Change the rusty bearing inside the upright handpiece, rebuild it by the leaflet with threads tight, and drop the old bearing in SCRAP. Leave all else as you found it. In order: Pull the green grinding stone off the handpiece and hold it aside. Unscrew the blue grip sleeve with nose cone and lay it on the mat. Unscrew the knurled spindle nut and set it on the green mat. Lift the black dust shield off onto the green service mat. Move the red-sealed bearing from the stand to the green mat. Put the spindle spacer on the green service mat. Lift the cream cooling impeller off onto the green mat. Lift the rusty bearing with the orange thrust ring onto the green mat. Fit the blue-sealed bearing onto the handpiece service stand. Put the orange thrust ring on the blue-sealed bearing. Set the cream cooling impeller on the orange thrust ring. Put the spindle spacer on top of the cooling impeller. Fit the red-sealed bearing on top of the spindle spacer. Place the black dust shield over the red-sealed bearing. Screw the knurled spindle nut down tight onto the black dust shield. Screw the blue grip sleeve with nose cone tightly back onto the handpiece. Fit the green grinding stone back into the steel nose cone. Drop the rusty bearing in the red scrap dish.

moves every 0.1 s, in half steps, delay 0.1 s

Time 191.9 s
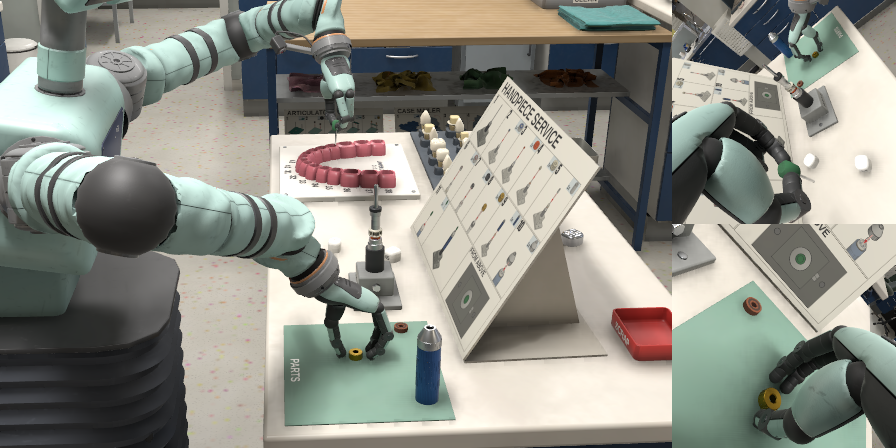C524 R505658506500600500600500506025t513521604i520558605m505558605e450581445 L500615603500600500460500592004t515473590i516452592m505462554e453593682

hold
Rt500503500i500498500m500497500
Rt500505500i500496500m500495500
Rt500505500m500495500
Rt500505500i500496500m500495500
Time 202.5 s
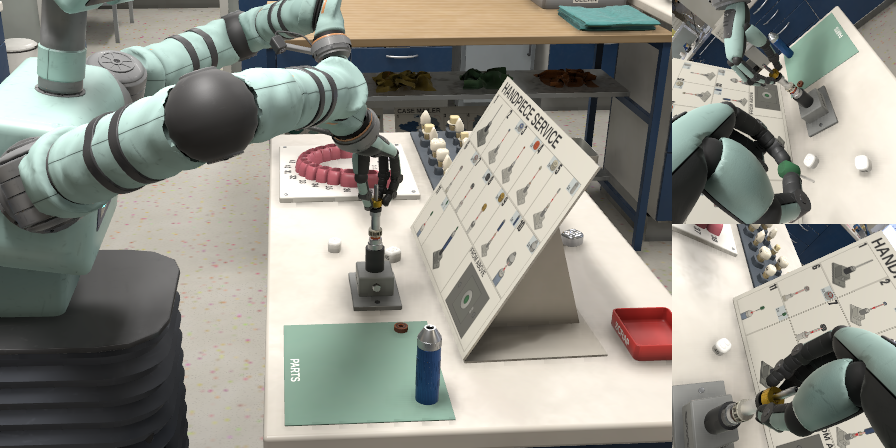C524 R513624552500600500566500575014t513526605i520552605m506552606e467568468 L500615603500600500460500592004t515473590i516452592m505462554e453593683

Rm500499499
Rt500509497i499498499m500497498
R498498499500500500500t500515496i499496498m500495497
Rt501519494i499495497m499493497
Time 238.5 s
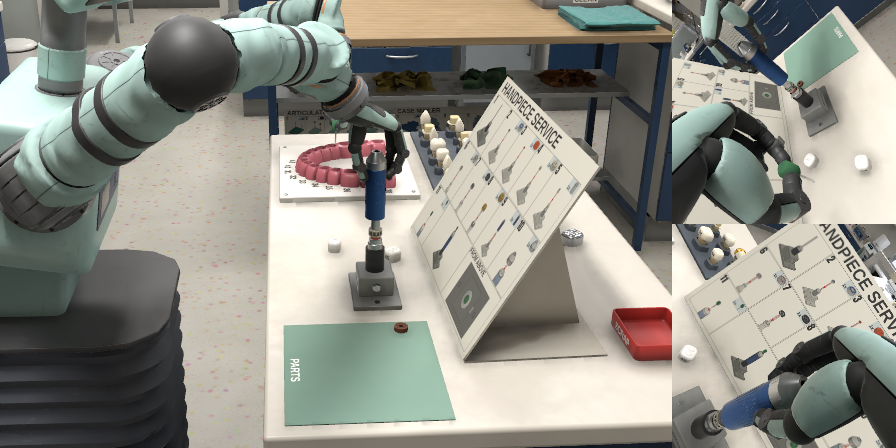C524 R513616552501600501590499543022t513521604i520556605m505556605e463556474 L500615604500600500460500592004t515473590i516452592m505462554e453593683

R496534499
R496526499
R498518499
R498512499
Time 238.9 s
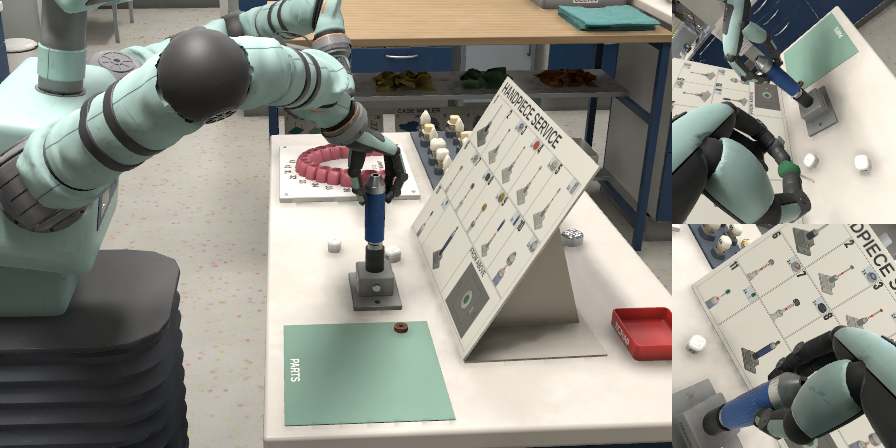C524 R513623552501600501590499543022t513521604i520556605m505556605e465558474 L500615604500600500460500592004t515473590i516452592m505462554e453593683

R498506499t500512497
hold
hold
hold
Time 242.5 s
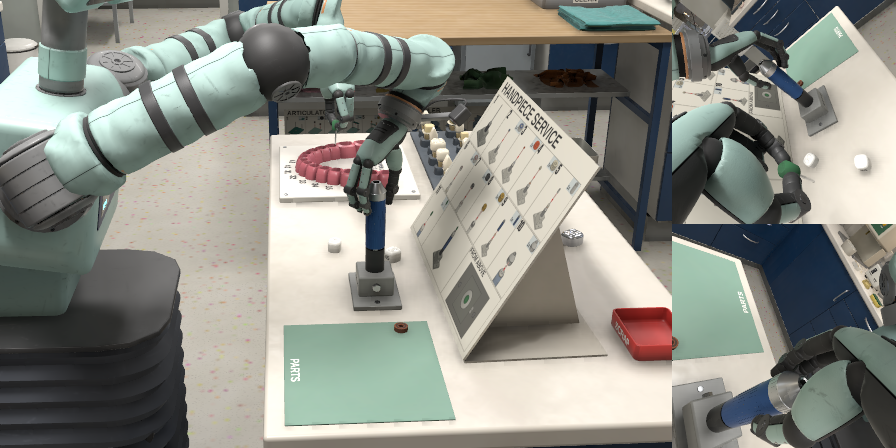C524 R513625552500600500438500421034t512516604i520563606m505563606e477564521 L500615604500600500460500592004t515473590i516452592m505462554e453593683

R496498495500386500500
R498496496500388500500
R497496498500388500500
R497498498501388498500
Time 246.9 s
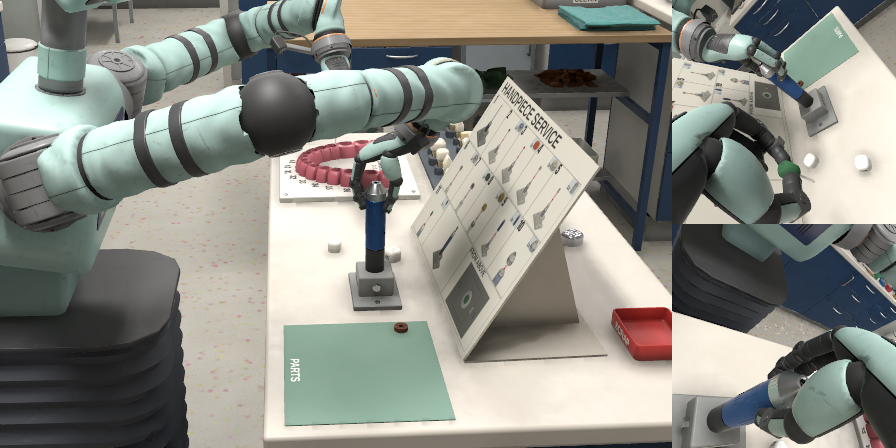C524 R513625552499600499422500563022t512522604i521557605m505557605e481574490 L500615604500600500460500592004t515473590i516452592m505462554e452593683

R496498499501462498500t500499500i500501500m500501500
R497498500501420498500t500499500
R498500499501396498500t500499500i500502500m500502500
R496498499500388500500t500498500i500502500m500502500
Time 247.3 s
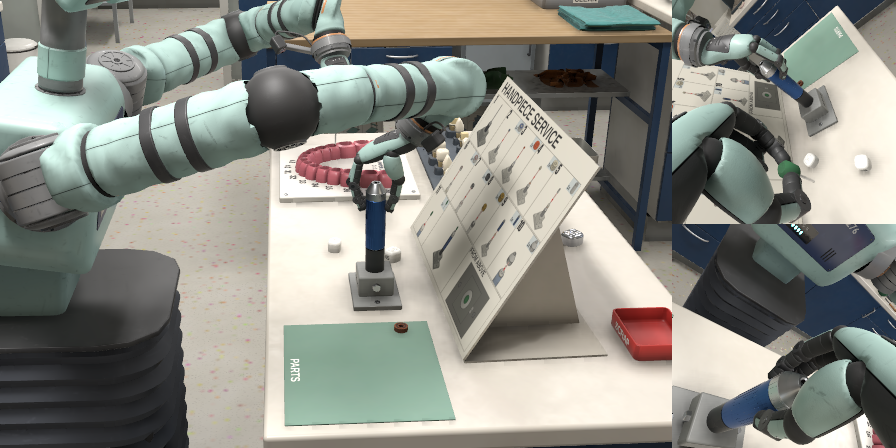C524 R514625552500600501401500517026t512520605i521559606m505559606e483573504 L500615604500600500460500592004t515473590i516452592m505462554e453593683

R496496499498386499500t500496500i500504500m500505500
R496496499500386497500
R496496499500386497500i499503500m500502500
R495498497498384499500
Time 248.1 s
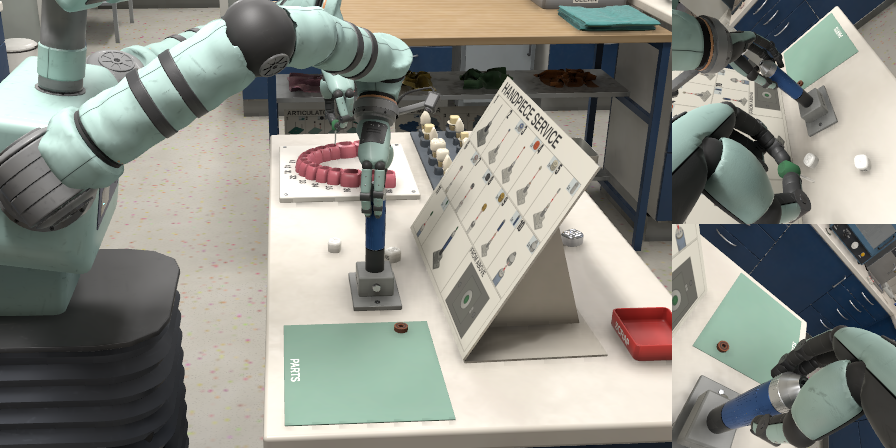C524 R513625552500600500499500400034t512516605i520563606m505563606e473557518 L500615604500600500460500592004t515473590i516452592m505462554e453593682

R497498498500388500500
R498496499500388500500
R498496499503390500500
R497496498503390500500
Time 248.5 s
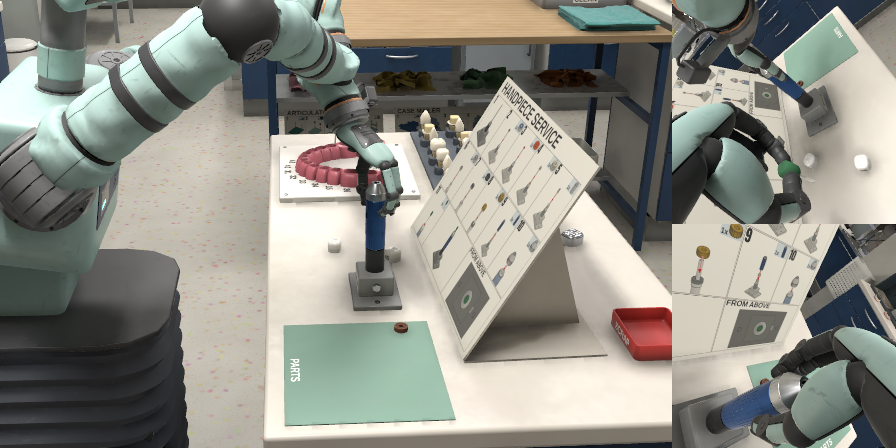C524 R513625552500600500576500435034t512516605i520563606m505563606e470551503 L500615604500600500460500592004t515473590i516452592m505462554e453593683

R498498496500388500500
R498498496502388501500
R498498496502390501500
R500498497502388501500
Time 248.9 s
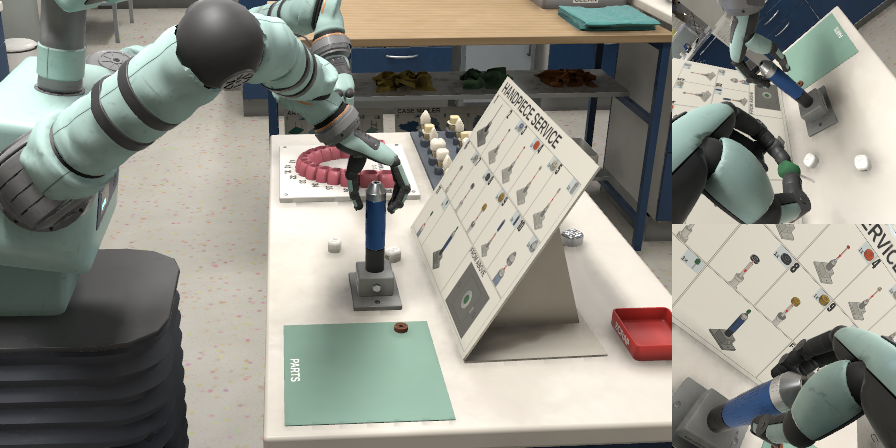C524 R513625552500600499599500515034t512516605i520563606m505563606e467555482 L500615604500600500460500592004t515473590i516452592m505462554e453593683

R500498497502392501500t501504500i500496500m500497500
R500496497503414500500t501506500i500494500m500494500
R501496498503438500500i500494500
R501498498502466501500t500505500i500494500m500494500
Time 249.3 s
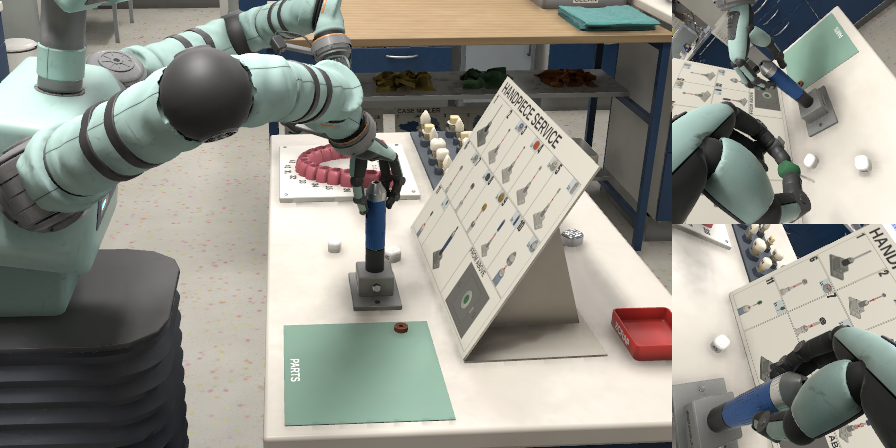C524 R513625552501600500568500573026t513521605i520559606m505559606e466563470 L500615603500600500460500592004t515473590i516452592m505462554e453593683

R500498500t500502499i500497499m500498499
Rt500507498i500496498m500497498
Rt500513497i499494498m500496498
R498498499500504500500t500515496i499493498m500495498
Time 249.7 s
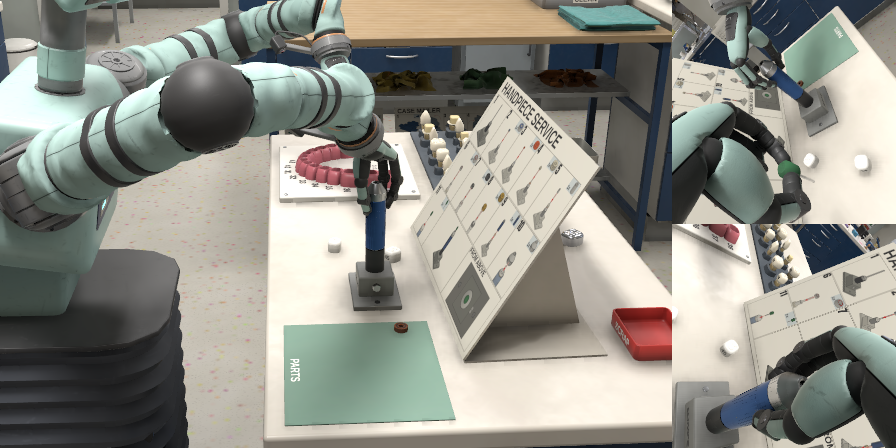C524 R513625552500600500565500576024t513521604i520557605m505557605e466564469 L500615604500600500460500592004t515473590i516452592m505462554e453593683

R498496499500524500500
R497498500500550500500m500495498
R497498500499580502500
R497498500499602502500m500494498
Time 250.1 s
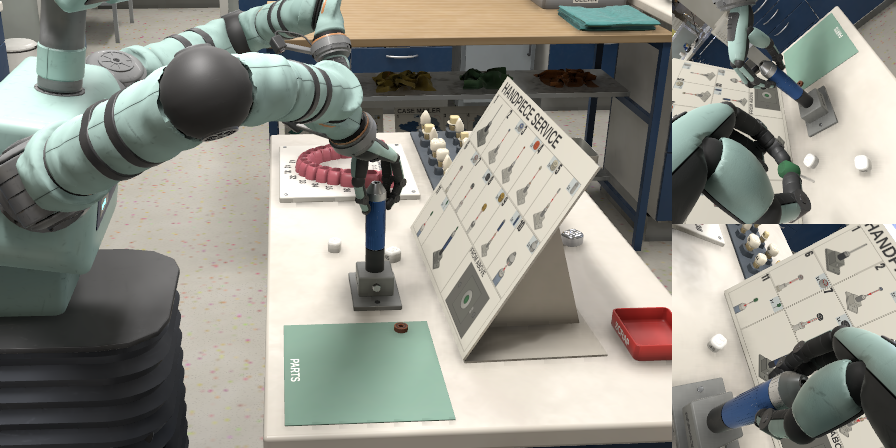C524 R513625552499600500588501548023t512522604i520557605m505557605e466560474 L500615604500600500460500592004t515473590i516452592m505462554e453593683

R497498500500612500500
R498496499500614497500
R498496499498614499500t503513497
R498498499498614499500
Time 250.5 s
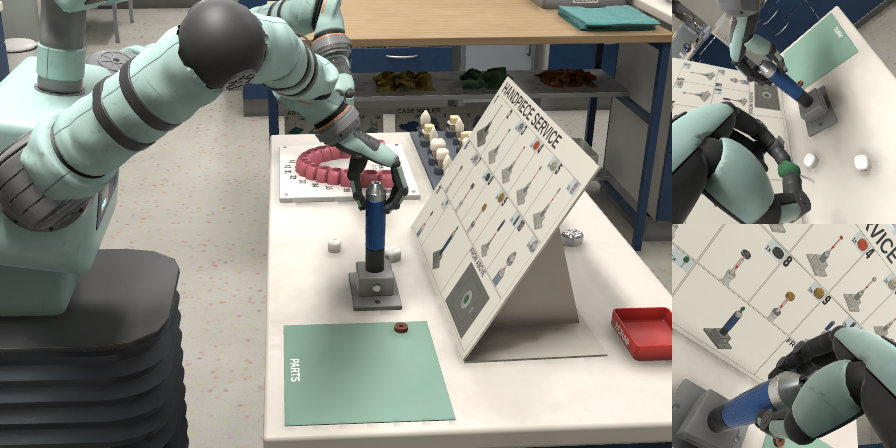C524 R513625552500600501594501466023t511522604i520557605m505557605e469552493 L500615604500600500460500592004t515473590i516452592m505462554e453593682

R498498499498614499500
R498498499497614500500
R498498499499614502500
R498498499500614500500t504514496
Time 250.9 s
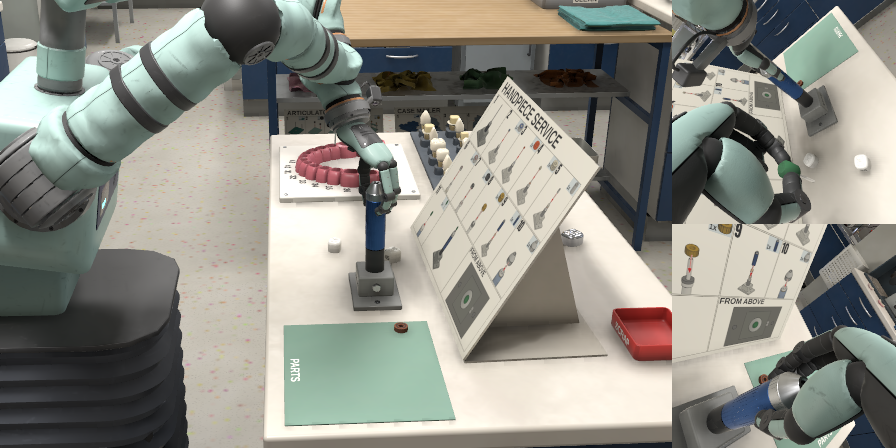C524 R513625552500600500535500406023t511521604i520557605m505557605e472554513 L500615604500600500460500592004t515473590i516452592m505462554e453593682

R497498498500614500500
R497498498500614500500
R498498499502614501500
R500498497502614501500
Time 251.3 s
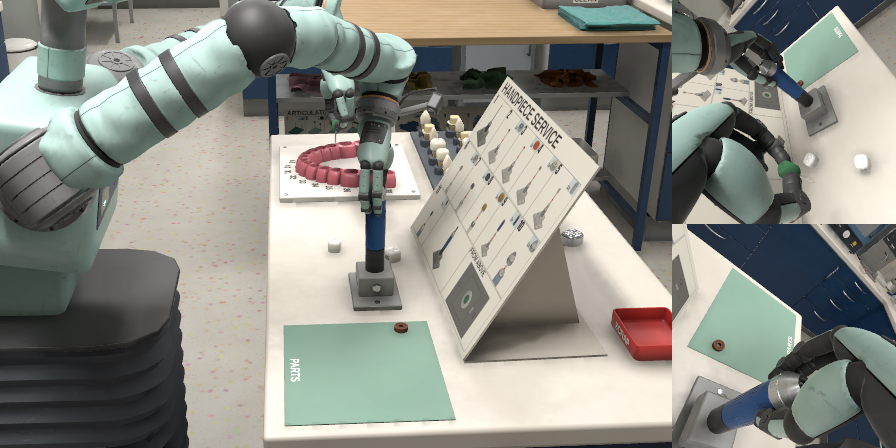C524 R513625552501600500451500413023t512522604i520557605m505557605e476561522 L500615604500600500460500592004t515473590i516452592m505462554e453593682

R498498496502614501500
R497498498502612501500
R498498496502612501500
R498498496502614501500
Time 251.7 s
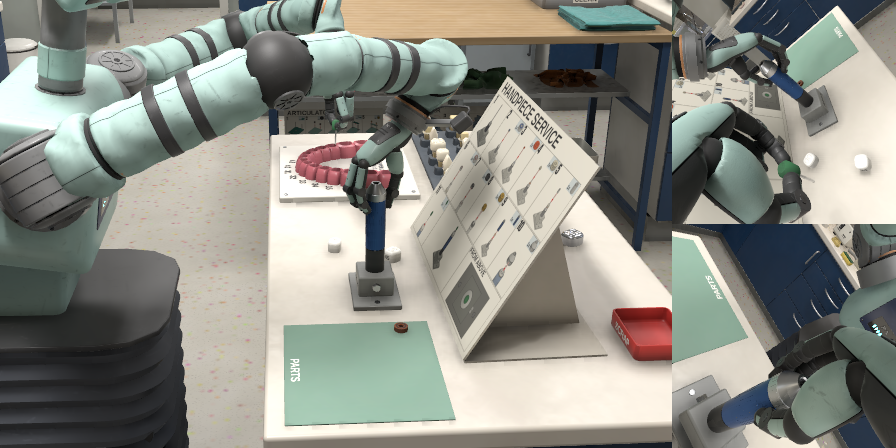C524 R513625552501600499402500479023t513522604i520558605m505557605e481570514 L500615604500600500460500592004t515473590i516452592m505462554e453593683

R496498495503614500500
R496498495503612500500
R497498498503592502500
R497496498503562502500t502510498i499494499m500496499
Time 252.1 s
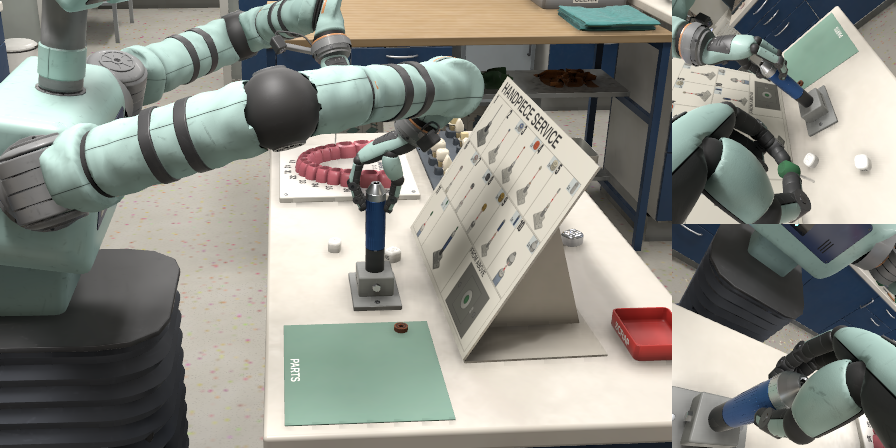C524 R513625552500600499416501555023t513522604i520557605m505557605e481574493 L500615604500600500460500592004t515473590i516452592m505462554e452593683

R497496498503512500500t501504500i500498500m500499500
R496498499503464500500t500499500i500501500m500501500
R498498499502424501500t500499500i500501500m500501500
R498498499500398500500t500498500i500502500m500502500
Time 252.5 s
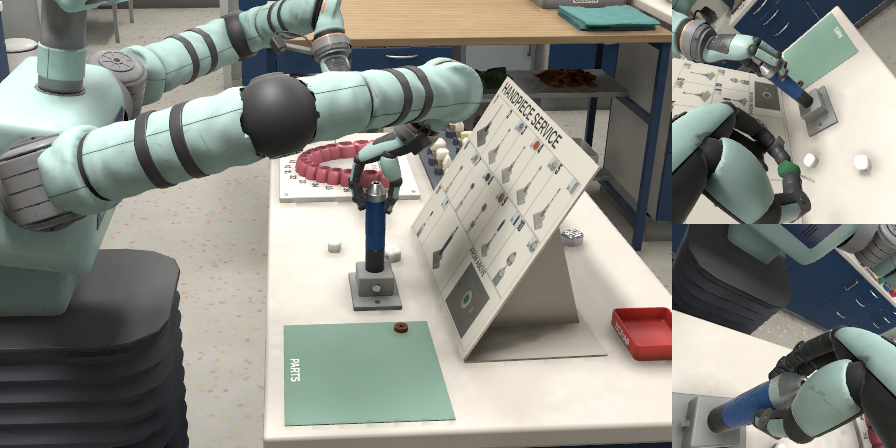C524 R513625551500600500407500537026t513521604i520559605m505559605e482574498 L500615604500600500460500592004t515473590i516452592m505462554e453593683

R497498500500388500500t500497500i500503500m500502500
R494498501500386500500t500496500i500504500m500503500
R494496501500386500500i500503500
R496496499500386500500i500501500
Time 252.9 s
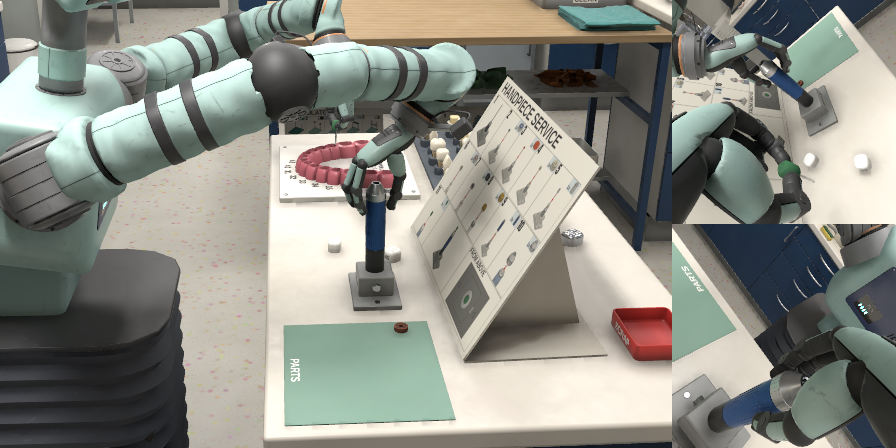C524 R514625552500600500411500454032t513517604i520562605m505562605e480568518 L500615604500600500460500592004t515473590i516452592m505462554e453593683

R495496497500386500500
R496498495500386500500t500499500
R498498496500386500500
R497496498501388498500
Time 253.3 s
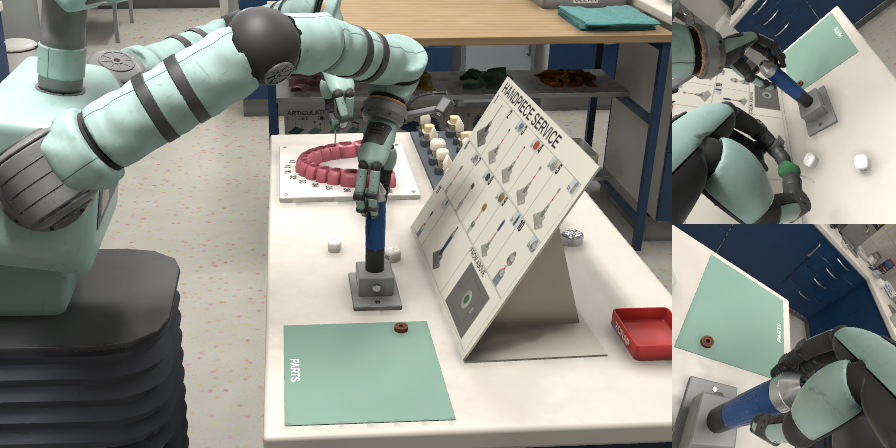C524 R513625552500600500478500402033t513516604i520562605m505563606e475559520 L500615604500600500460500592004t515473590i516452592m505462554e453593683

R497496498501388498500
R497496498500388500500
R497498498500390500500
R497498498502390501500
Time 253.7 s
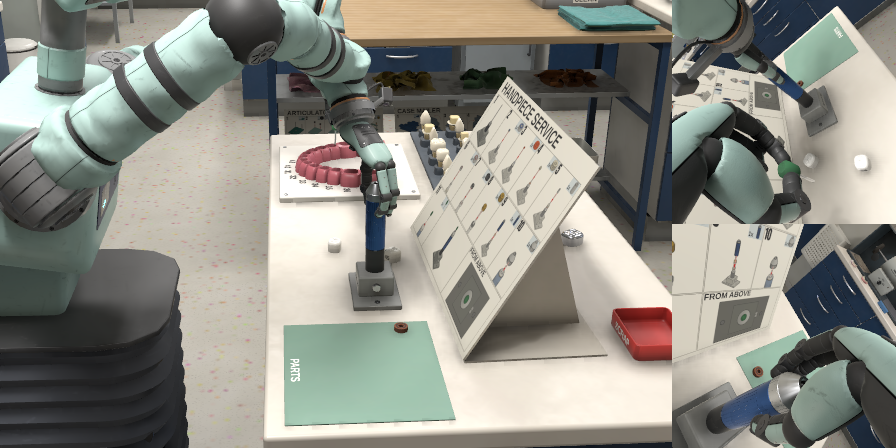C524 R513625552500600499560499420034t513516604i520562605m505563606e471552508 L500615604500600500460500592004t515473590i516452592m505462554e453593683

R498498499502388501500
R500498497503388500500
R498496496502388501500
R498496496502390501500
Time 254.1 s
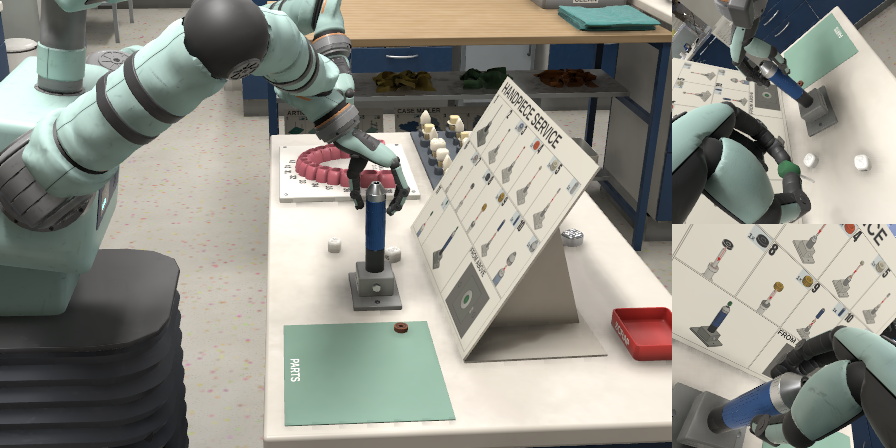C524 R513625552500600499600500494034t513516604i520562605m505563606e468553487 L500615604500600500460500592004t515473590i516452592m505462554e453593683

R498498496502390501500
R500498497502392501500t500503500i500497500m500497500
R501498498503412500500t500505500i500495500m500494500
R501496498503438500500i500495500
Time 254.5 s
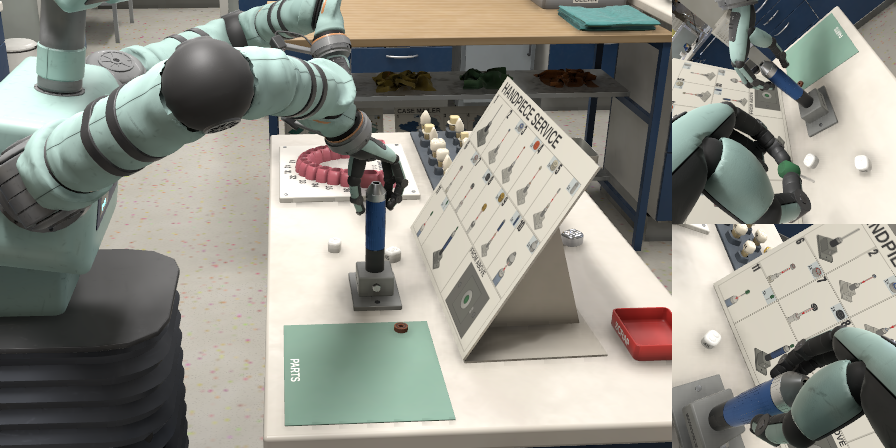C524 R513625552501600499575500566029t513518604i520560605m505560606e466562471 L500615603500600500460500592004t515473590i516452592m505462554e453593683

R501498498502468501500t500504500i500495500m500494500
R498498499502490501500t500504500i500494500m500500499
Rt500504499i500498499m500497499
Rt500509498i499496499m500495498
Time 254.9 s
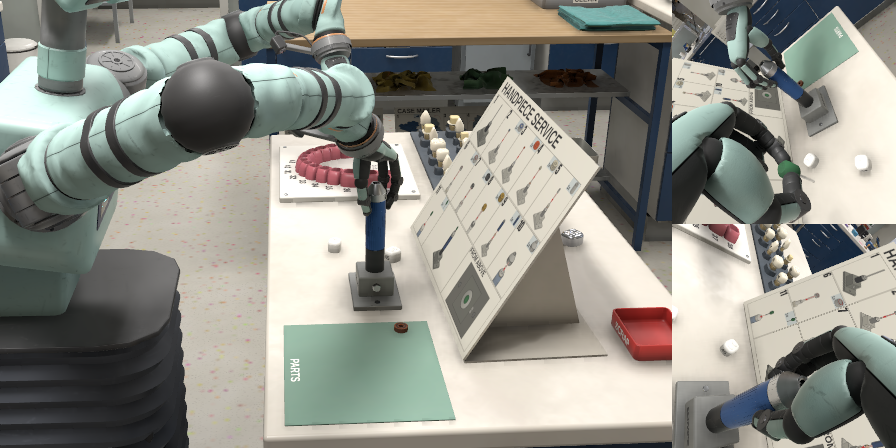C524 R513625552500600500565500576024t513521605i521557606m505558605e466565469 L500615604500600500460500592004t515473590i516452592m505462554e453593683

R498498499t500511497i499495498m500493498
Rt500508498i499496499m500495498
R498498499500512500500t500509498i499495499m500494499
R498498499500536500500
R496498499499564502500
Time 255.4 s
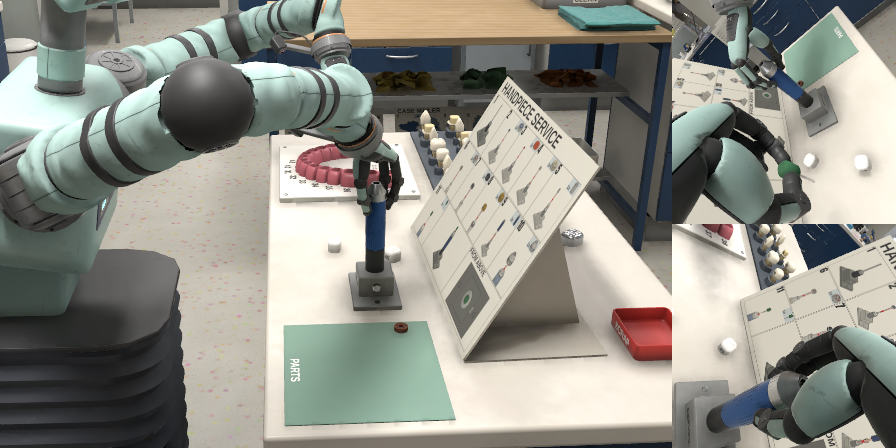C524 R513625552500600500574500567023t513521604i520557605m505557606e466563470 L500615604500600500460500592004t515473590i516452592m505462554e453593683

R496498499499592502500
R497498500500608500500t501510498i499494499m500494498
R497498500498614499500t502512497i499493498m500493497e513458598
R498498499498614499500t502513497m500492497
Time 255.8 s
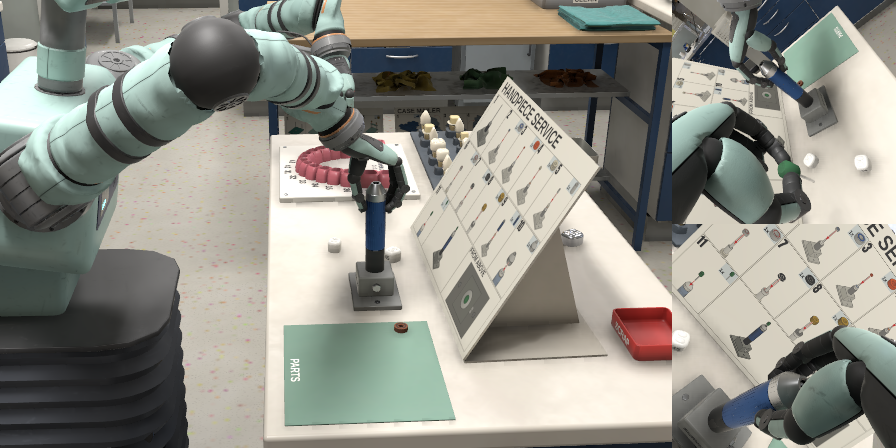C524 R513625552499600501600501498023t512521604i520556605m506557606e468554485 L500615604500600500460500592004t515473590i516452592m505462554e453593682

R498498499498614499500
R498498499498614499500m499493498
R498498499497614500500t502514496
R498498499499614502500
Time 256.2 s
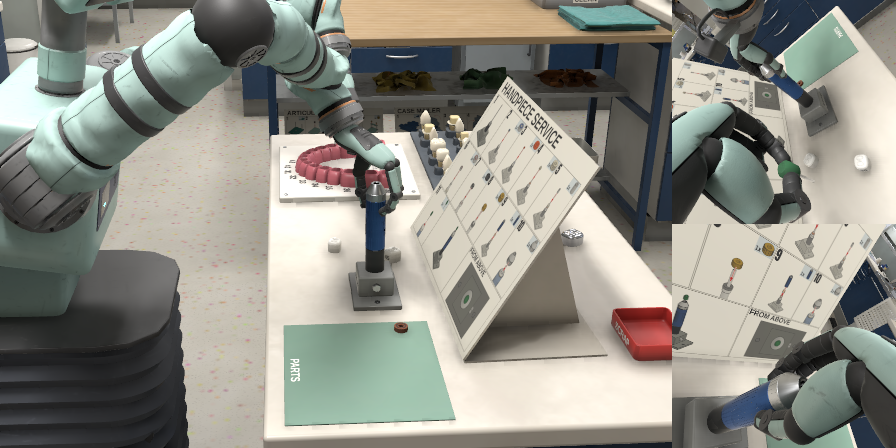C524 R513625552500600500563500422022t512521604i520556605m505556605e471552507 L500615604500600500460500592004t515473590i516452592m505462554e453593682

R498498499500614500500
R497498498498614499500
R497498498500614500500
R497498498502614501500t504514497
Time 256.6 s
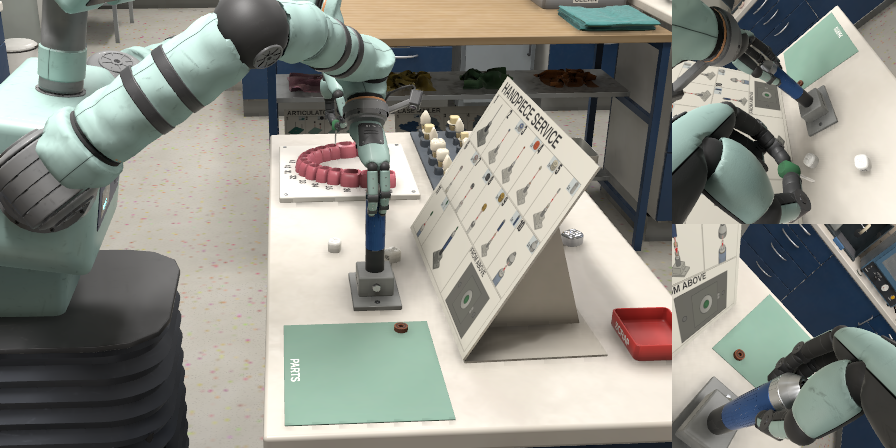C524 R513625552500600500481500402022t511521604i520556605m505556606e474558520 L500615604500600500460500592004t515473590i516452592m505462554e453593682

R497498498500612500500
R498498499500612500500
R498498499502614501500
R497500498502614501500
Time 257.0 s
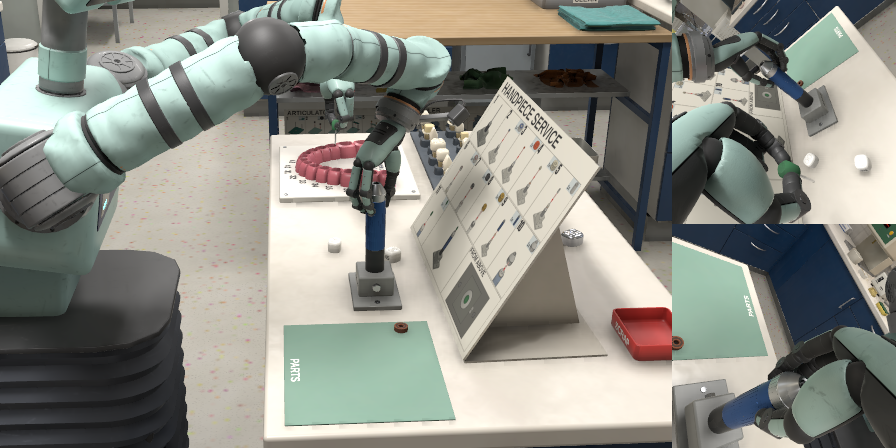C524 R513625552500600499413500450022t513522604i520557605m505557606e479567519 L500615604500600500460500592004t515473590i516452592m505462554e453593683

R498500496502612501500
R498498496503612500500
R497498498501614498500
R497498498502602501500
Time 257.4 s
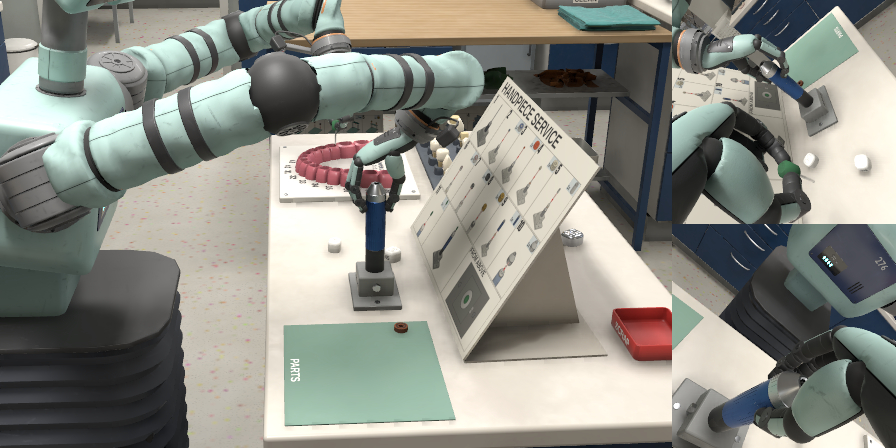C524 R513626552501600498405501533022t513522604i520557605m505557606e482573500 L500615604500600500460500592004t515473590i516452592m505462554e453593683

R498498499504578501500
Rt501507499i499496500m500496499
R498498499503488500500t500501500i500501500m500500501
R498498499500444500500t500499500m500501500
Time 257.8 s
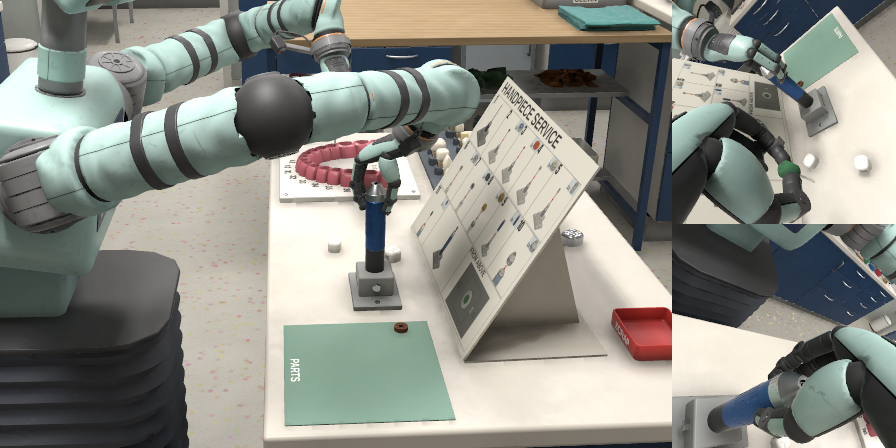C524 R513625552500600500418500558023t513521605i520557606m504557606e481574492 L500615604500600500460500592004t515473590i516452592m505462554e453593683

R498500499500412500500t500498500i500502500m500501500
R497500500500394500500t500498500i500502500m500502499
R497496500500390500500t500497500i500502500m500502500
R496496499500390500500t500496500i500504500m500505499
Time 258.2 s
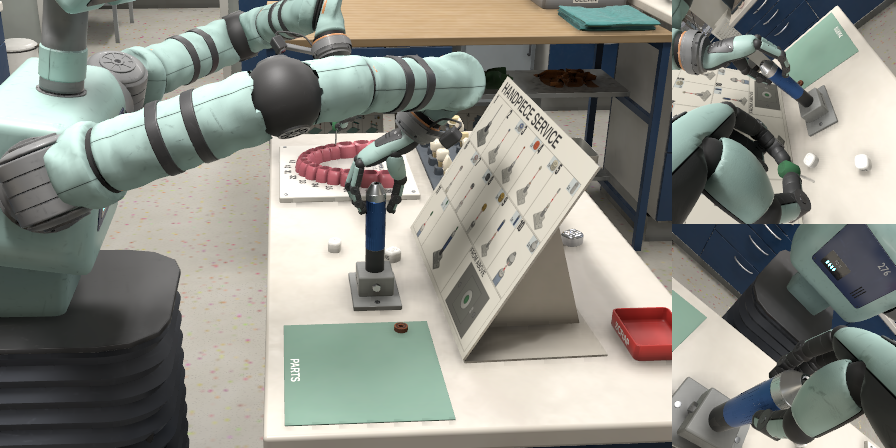C524 R514626552500600500401500488028t513519605i520560606m504560606e482572511 L500615604500600500460500592004t515473590i516452592m505462554e453593683

R494496498501390498500m501504499
R494496498500390500500i500502500m501502499
R497498498498390499500
R498498496498390499500
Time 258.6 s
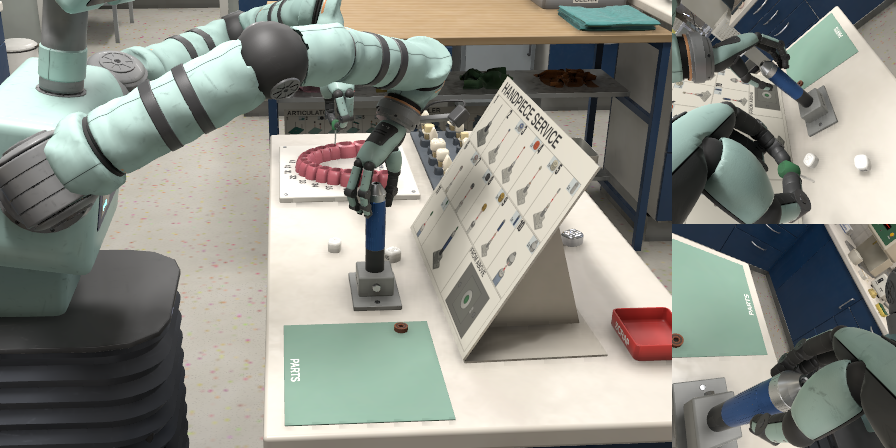C524 R513626552500600500442500418034t513516605i520563606m505563605e477564522 L500615604500600500460500592004t515473590i516452592m505462554e453593683

R497496498500390500500
R497496498500390500500
R497498498501392498500
R497498498501392498500
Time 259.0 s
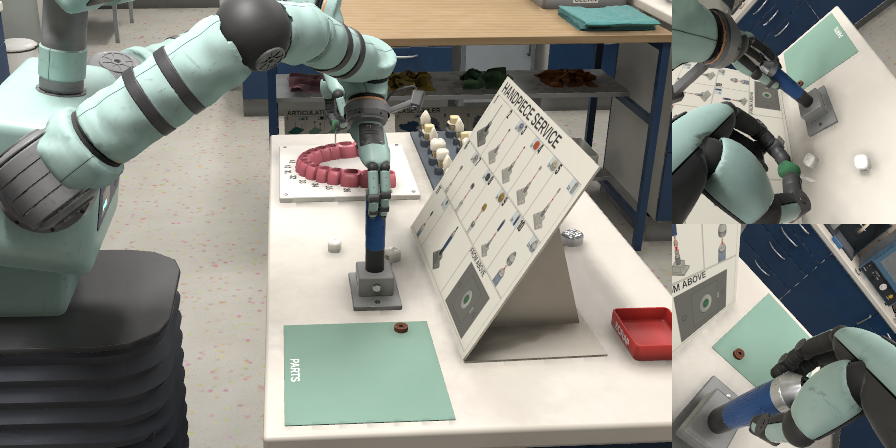C524 R513626552500600500523500403034t513516605i520563606m505563605e472555515 L500615604500600500460500592004t515473590i516452592m505462554e453593683

R497496498500392500500
R498496496502394501500
R498496496502392501500
R497498498500392500500
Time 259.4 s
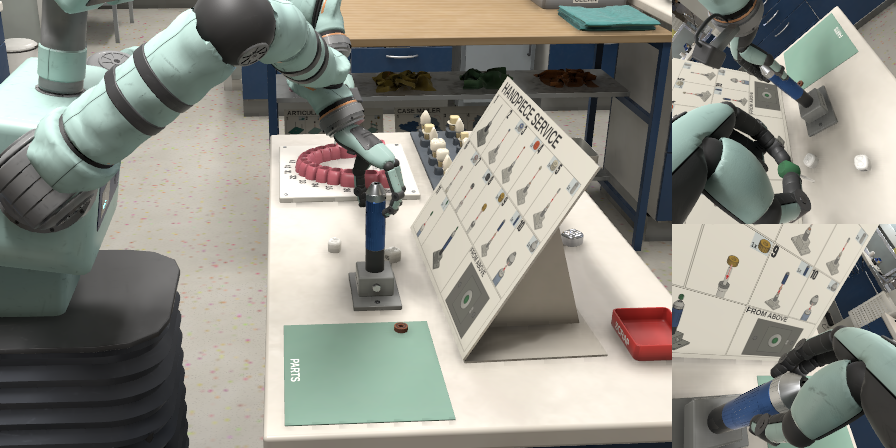C524 R513625552500600499588500452034t513516605i520563606m505563605e469551498 L500615604500600500460500592004t515473590i516452592m505462554e453594683

R497498498502392501500
R500498497502392501500
R500498497502394501500
R500498497502406501500t500506500i500494500m500495500
